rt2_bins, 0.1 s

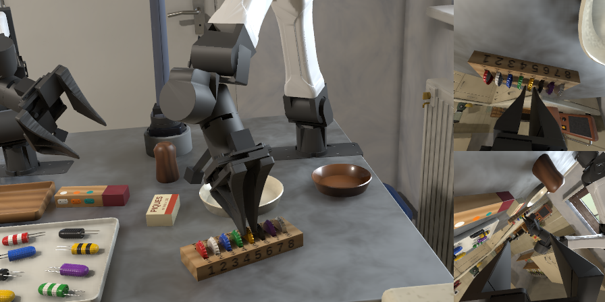R 211 -111 114, 45 85 -28, -69 53 49, 75. L 428 158 42, 56 30 -77, -46 89 1, 14. Camera 1125 160 434, -93 -3 -37, 0 100 -7

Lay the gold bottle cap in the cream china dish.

0 128 128 128 128 128 128 0 129 128 127 128 128 128 209
